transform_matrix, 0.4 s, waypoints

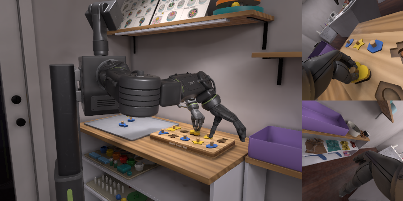R 401 -400 218, 0 1 -100, 85 -52 0, 81, tips 13 -10 103, 18 89 104, 3 90 105, -11 90 102, -24 88 86. L 601 137 68, 0 0 -100, -3 100 0, 9, tips 13 -28 104, 20 -49 105, 6 -50 105, -8 -35 47, -18 -35 43. Base. Camera -88 -1034 480, 33 93 -18, 94 -33 -1
right matrix: 0.522 0.853 0.001 0.401 0.853 -0.522 0.006 -0.400 0.006 -0.002 -1.000 0.218; gripper: 0.081; thumb: 0.013 -0.010 0.103; index: 0.018 0.089 0.104; middle: 0.003 0.090 0.105; ring: -0.011 0.090 0.102; little: -0.024 0.088 0.086
left matrix: -1.000 -0.028 0.000 0.601 -0.028 1.000 -0.002 0.137 0.000 -0.002 -1.000 0.068; gripper: 0.009; thumb: 0.013 -0.028 0.104; index: 0.020 -0.049 0.105; middle: 0.006 -0.050 0.105; ring: -0.008 -0.035 0.047; little: -0.018 -0.035 0.043
base: 0.000 0.000 0.000

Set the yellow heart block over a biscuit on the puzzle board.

left matrix: -1.000 -0.030 0.001 0.601 -0.030 1.000 0.000 0.137 -0.001 0.000 -1.000 0.067; gripper: 0.000; thumb: 0.013 -0.038 0.100; index: 0.019 -0.044 0.103; middle: 0.005 -0.045 0.102
